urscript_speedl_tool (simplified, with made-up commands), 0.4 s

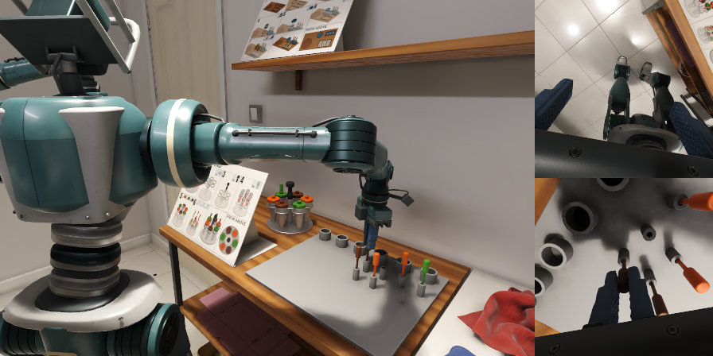R 280 410 754, -1 100 2, 14 2 -99, 12. L -529 122 908, 0 100 0, 100 0 -8, 110. Base. Camera 511, 0 28 96, 100 1 0

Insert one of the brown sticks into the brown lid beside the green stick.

right: speedl(in_tool([-0.001, -0.001, -0.060, 0.00, 0.00, 0.00]), a=5)
right: rq_move(255)
left: speedl(in_tool([0.000, 0.000, 0.000, 0.00, 0.00, 0.00]), a=5)
left: rq_move(0)
set_base([0.000, 0.000, 0.000])
